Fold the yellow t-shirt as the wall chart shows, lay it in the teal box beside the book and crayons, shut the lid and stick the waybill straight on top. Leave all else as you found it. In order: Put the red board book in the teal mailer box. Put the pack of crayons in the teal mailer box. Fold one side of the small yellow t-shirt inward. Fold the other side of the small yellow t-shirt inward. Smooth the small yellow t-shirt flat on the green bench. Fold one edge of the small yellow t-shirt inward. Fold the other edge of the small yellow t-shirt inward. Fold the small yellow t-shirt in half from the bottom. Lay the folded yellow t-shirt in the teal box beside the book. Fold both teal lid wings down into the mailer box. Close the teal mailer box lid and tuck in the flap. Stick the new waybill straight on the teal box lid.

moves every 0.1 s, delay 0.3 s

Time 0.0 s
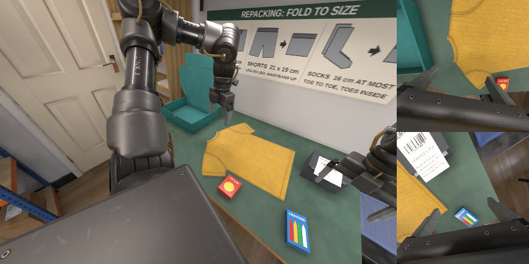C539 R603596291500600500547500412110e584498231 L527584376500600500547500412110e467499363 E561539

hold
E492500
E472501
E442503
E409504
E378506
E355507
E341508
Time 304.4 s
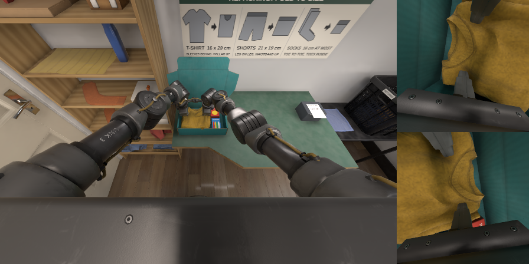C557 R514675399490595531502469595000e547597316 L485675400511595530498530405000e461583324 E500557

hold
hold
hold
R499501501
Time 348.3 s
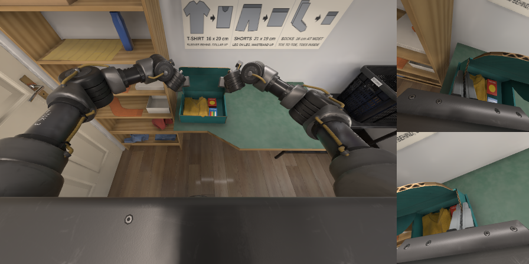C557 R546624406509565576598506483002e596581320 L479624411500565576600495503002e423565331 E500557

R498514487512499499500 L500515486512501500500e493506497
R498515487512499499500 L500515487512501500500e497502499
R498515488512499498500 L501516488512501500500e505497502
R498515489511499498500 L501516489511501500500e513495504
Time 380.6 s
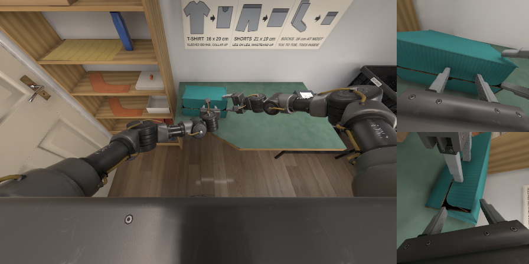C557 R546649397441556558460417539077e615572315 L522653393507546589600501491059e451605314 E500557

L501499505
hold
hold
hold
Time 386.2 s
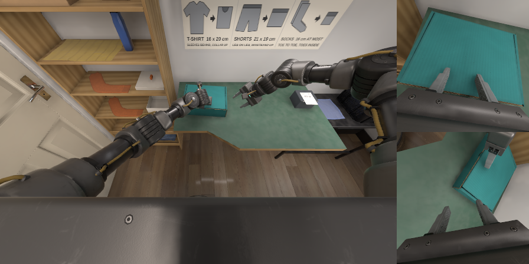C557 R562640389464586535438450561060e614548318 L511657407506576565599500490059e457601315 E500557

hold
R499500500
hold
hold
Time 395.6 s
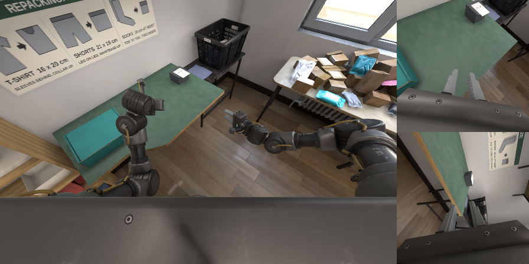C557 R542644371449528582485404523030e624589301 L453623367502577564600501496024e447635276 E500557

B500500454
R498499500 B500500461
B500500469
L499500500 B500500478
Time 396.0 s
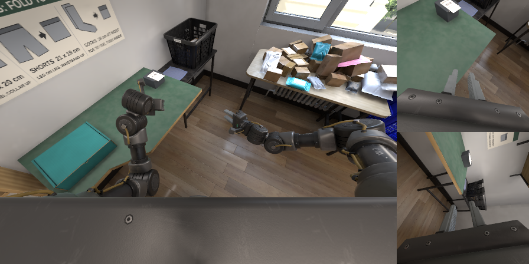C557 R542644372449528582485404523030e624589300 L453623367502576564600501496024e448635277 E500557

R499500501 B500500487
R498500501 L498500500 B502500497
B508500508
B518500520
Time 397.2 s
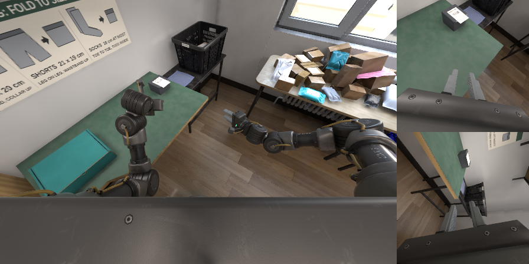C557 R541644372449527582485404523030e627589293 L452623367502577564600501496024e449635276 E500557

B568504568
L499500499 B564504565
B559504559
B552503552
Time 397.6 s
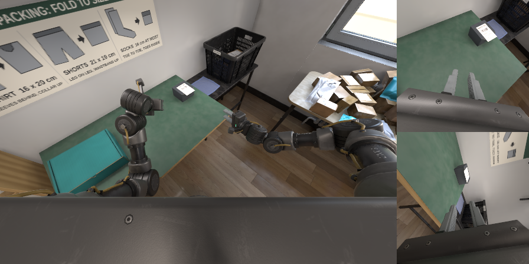C557 R541644372449528582485404523030e627589291 L452623366502577564600501496024e450635275 E500557

B543502541
B533502532
R502498497 L502498497 B523501523
B512501511
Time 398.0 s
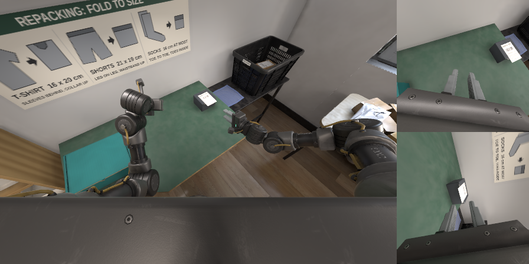C557 R541644371449528582485404524030e626589297 L452623366502577564600501496024e449635277 E500557

R502498497 L501498498
hold
L501498498
hold
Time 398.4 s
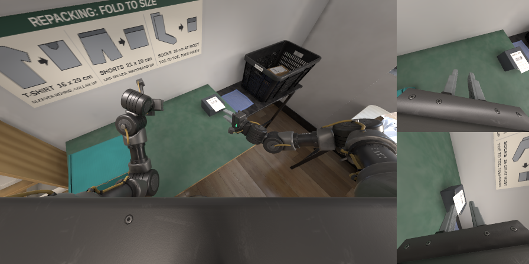C557 R541644372449528582485404524030e626589297 L453623366502577564600501496024e449635277 E500557

R499501501
hold
hold
hold
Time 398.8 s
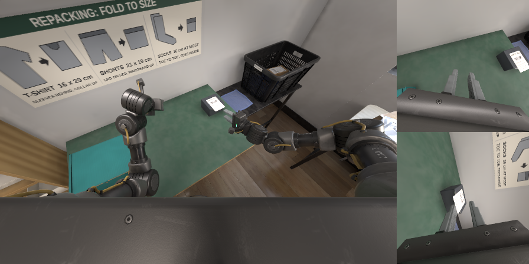C557 R541644372449528582485404523030e626589298 L453623367502577564600501496024e449635278 E500557

R503507505502501501500 B500500500
R505515512504502502497
R505519515505502503500
R505518515505502503500
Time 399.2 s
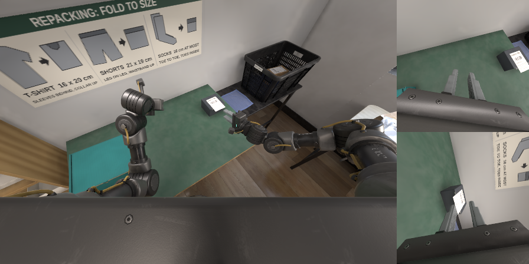C557 R541644372449527582485404523030e626589299 L452623367502577564600501496024e449635278 E500557

R504516515504502503500
R503514514504502503500
R502513514504501503500
R501512513504501502500
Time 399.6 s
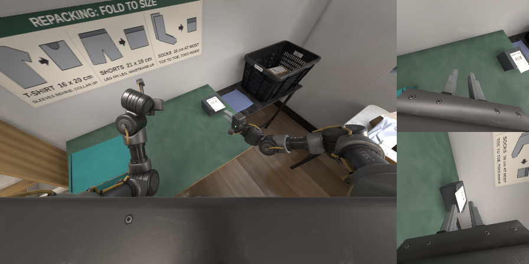C557 R544651377451520584489402517027e621595298 L453623367502577564600501496024e449635278 E500557

R500509513503501502500
R499507513503501502497
R497506512
R496505512503500501496
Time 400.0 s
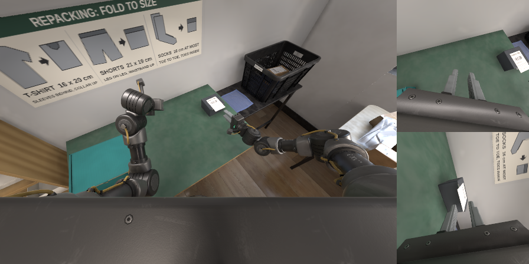C557 R544656383451514586493401512027e614603298 L453623367502577564600501496024e449635278 E500557

R495503512
R495503512502501501500
R494501512502501501500
R494502511
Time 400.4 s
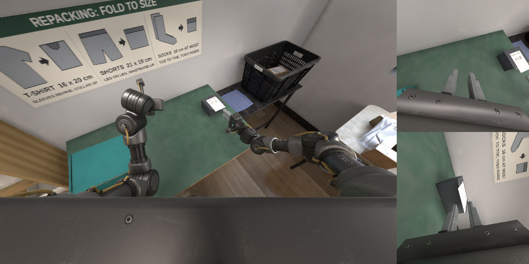C557 R543658387451510587495401509023e610606298 L453623367502577564600501496024e449635278 E500557

R494501511501500501500
R495501510501500501497
R495501508
R496501508e490499506
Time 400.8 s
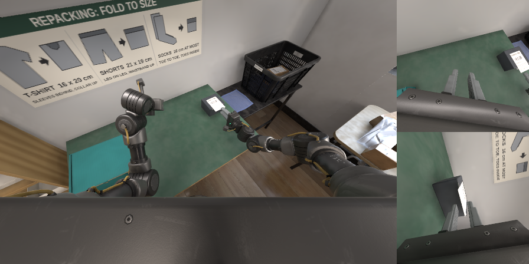C557 R541659393452508587496400507023e603609300 L453623367502577564600501496024e449635278 E500557

R495501507e490498506
R496500507e492499504
R497499504
hold
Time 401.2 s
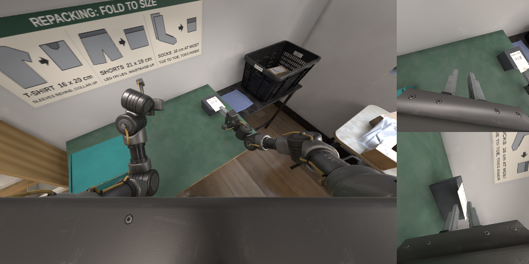C557 R539659396451507587497400506020e599609302 L453623367502577564600501496024e449635278 E500557

R500500500
hold
hold
R500500500500500500494
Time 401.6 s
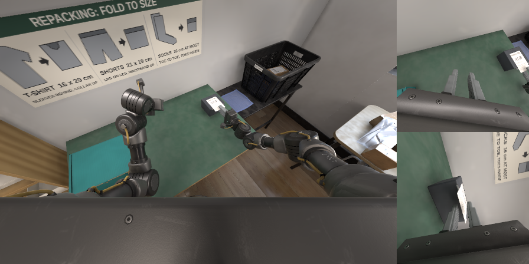C557 R538659397451507587497400506020e598610302 L453623367502577564600501496024e449635278 E500557

hold
R500499500500500500494
hold
R500500500500500500497
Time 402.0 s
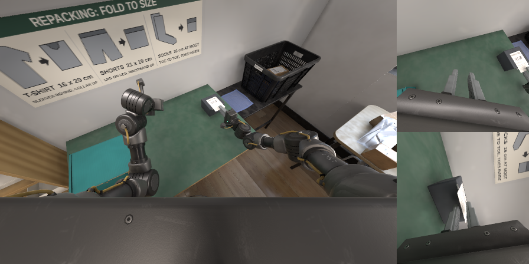C557 R539659397452507587497400506014e598610302 L453623367502577564600501496024e449635278 E500557

hold
R499500500500500500497
R500499500
hold
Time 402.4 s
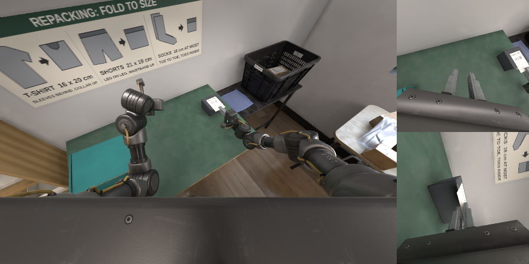C557 R539659397451507587497400506005e598610302 L453623367502577564600501496024e449635278 E500557

hold
hold
hold
R500499500498500499500
R500497500496500498500
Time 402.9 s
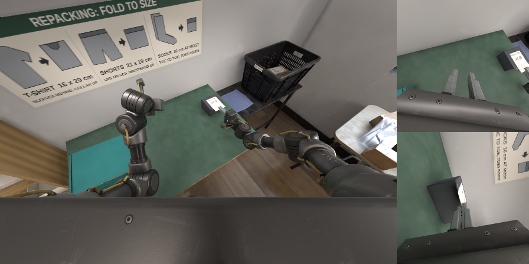C557 R539659397452507587497400506000e598610302 L453623367502577564600501496024e449635278 E500557

R499494500495500497500
R499493501495500497500
R499493501495500497500
R500494500494500497500
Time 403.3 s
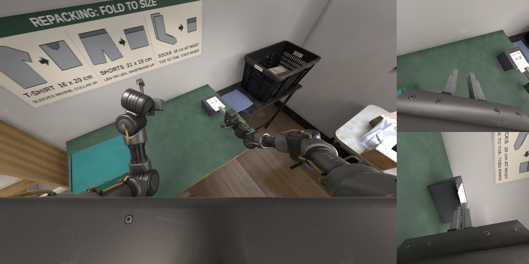C557 R539659397452509587496400508000e599608302 L453623367502577564600501496024e449635278 E500557

R500494500494499497500
R500495500495499497500
R500496500
R500498500499500499500
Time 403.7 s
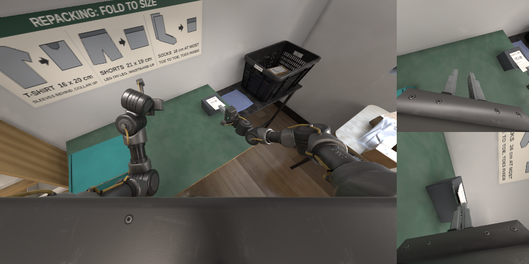C557 R538656397452518586491402516000e605601305 L453623367502577564600501496024e449635278 E500557

hold
hold
hold
R499496501496500498500
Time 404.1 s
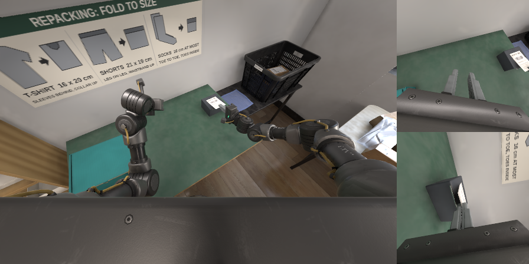C557 R538655397452522585489402519000e607599306 L453623367502577564600501496024e449635278 E500557

R498493502493500496500
R498489503492500495500
R498490502492500495500
R499489503493500496500
R498490503493500496500
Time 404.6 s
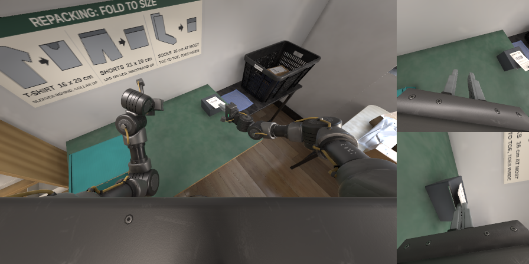C557 R538653398453527584487404523000e608595307 L453623367502577564600501496024e449635278 E500557

R498491503494500497500
R497490504495500497500
R498491504495500497500
R498490504495500497500
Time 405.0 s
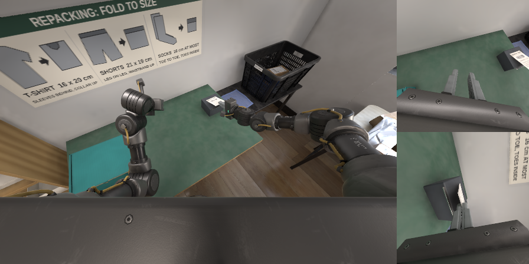C557 R537650399455537581482407533000e610588310 L453623367502577564600501496024e449635278 E500557

R498491503496500498500
R499491502e500487505
R499490501e501490503
R500489500501500500500e503492501
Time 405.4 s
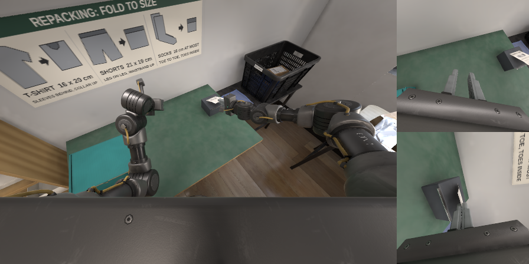C557 R537646400456544578478410539000e611582313 L453623367502577564600501496024e449635278 E500557

R500488499502500501500
R501487499503500501500
R501488498503500502500
R501489497504500502500
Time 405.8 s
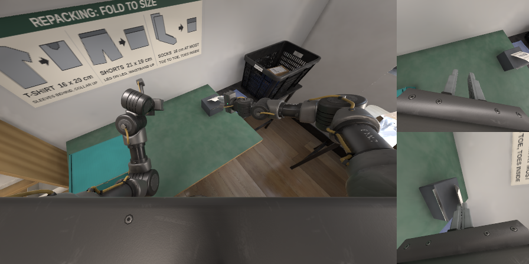C557 R536643401457546578478411540000e611579314 L453623367502577564600501496024e449635278 E500557

R502491496504500503500
R502491495505500503500
R503491493505500503500
R502491490505499503500
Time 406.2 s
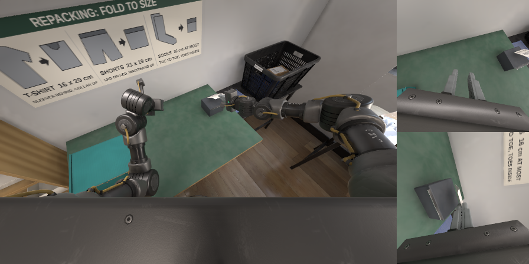C557 R537638400456542579480409537000e613578313 L453623367502577564600501496024e449635278 E500557

R503492487506500503500
R504493486506500504500
R505494484507500504500
R505493485506500504500
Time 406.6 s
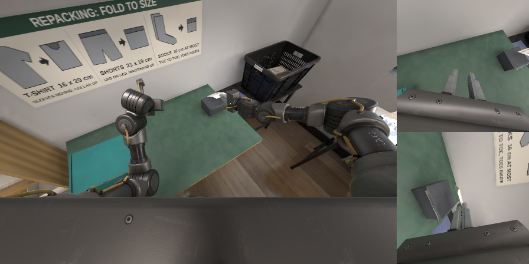C557 R537635398454535582483406531000e616579310 L453623367502577564600501496024e449635278 E500557

R503496488504500502500
R501498495502500501500
hold
hold
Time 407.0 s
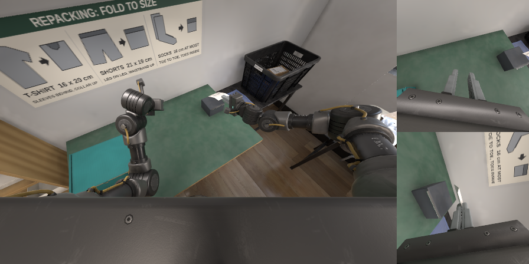C557 R539632391453525585488403522000e621583306 L453623367502577564600501496024e449635278 E500557

hold
B499500497
B497500489
R500499500 B493500477
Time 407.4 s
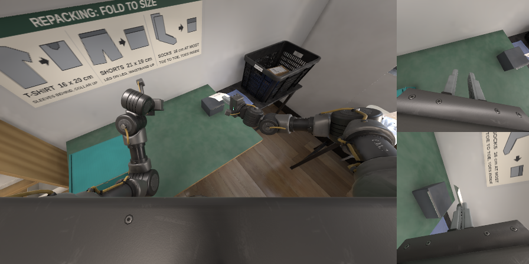C557 R539632390453524585488403521000e621583305 L453623367502577564600501496024e449635278 E500557

R501499499 L501499499 B489500464
B486501453
R503499498 L502499499 B483501443
L502499499 B480501435
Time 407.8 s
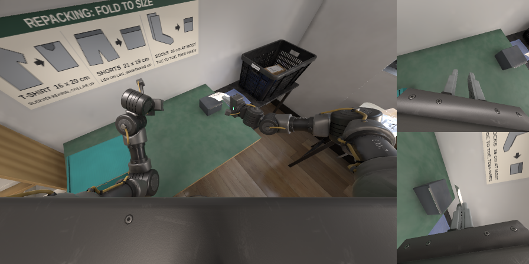C557 R539632390453525585488403522000e622583305 L453623366502577564600501496024e449635277 E500557

B478501428
R500499498 L501499499 B477502423
B476502418
R501499499 B476502420
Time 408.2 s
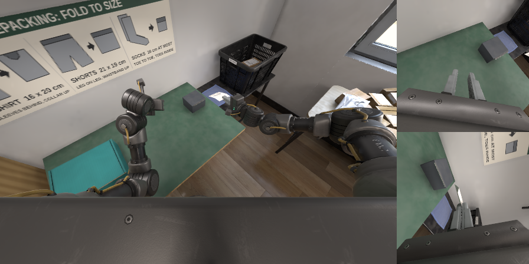C557 R540632390453525585488403521000e623583300 L453623367502577564600501496024e450635278 E500557

B476502422
B477502423
B478502427
B480502434
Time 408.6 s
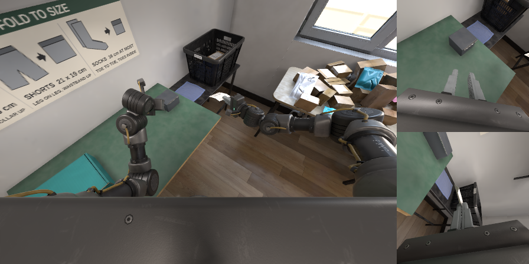C557 R540632390453524585488403521000e623583300 L453623367502577564600501496024e449635278 E500557

L499500500 B482501443
B486501453
R497500501 B489501463
B493501475
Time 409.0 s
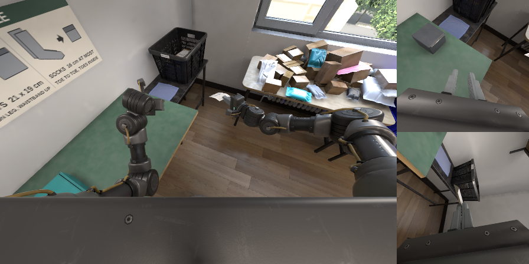C557 R540632390453524585488403521000e621583305 L453623367502577564600501497024e448635278 E500557

L498501501 B496501487
R498501501 L498501500 B494501496
B485500500
B471500501
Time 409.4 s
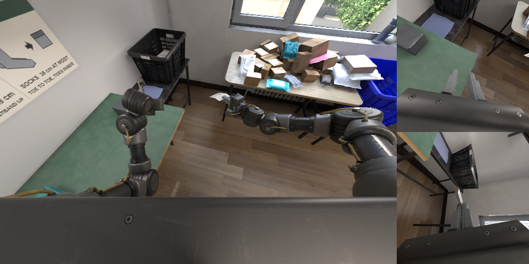C557 R540631391453524585488403521000e621583305 L453623367502577564600501497024e448635278 E500557

B457500502
L500496494 B446500502
B439500503
B436500503
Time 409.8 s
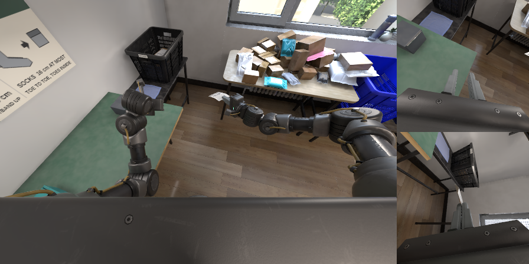C558 R539633390453525585488403522000e621583303 L453624366502577564600501496024e449635276 E500557

B437500503
B441500503
B449500502
B458500502
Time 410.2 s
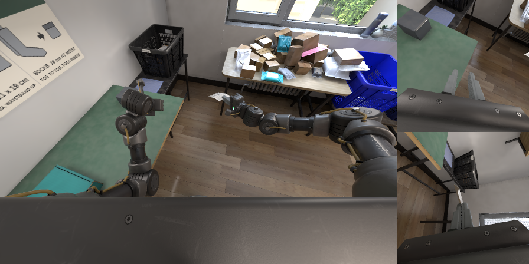C557 R539632391453524585488403521000e621584306 L453623367502577564600501496024e449635278 E500557

B472500501
B486500502
B497500504
B501500510
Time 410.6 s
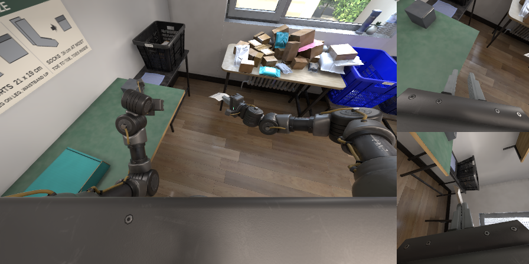C557 R539631391453524585488403521000e621584306 L453623367502576564600501496024e449635279 E500557

B501500519
B500500529
R498498498 L498498497 B500500539
B500500549
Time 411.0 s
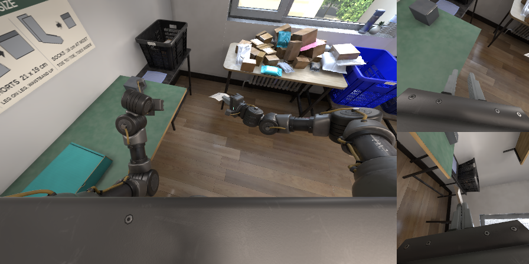C557 R539632390453525585488403522000e620583306 L452623366502577564600501496024e448635277 E500557

R498500501 B500500557
L499501501 B500500564
R499499500 B500500571
R498499499 B500500576
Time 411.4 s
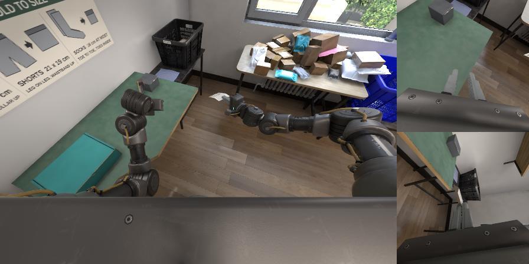C557 R539632391453524585488403521000e621584306 L452623367502577564600501496024e449635278 E500557

L498500499 B499500579
B499500583
B500500584
B500500585
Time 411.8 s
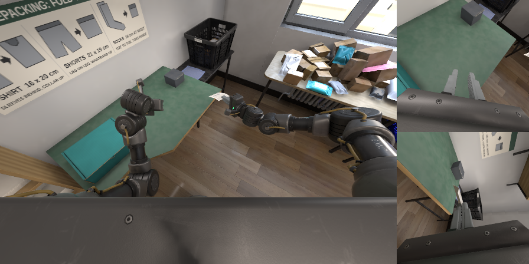C557 R539632391453524585488403521000e621584305 L452623366502577564600501496024e449635278 E500557

B500500585
B500500583
B500500579
B499500575
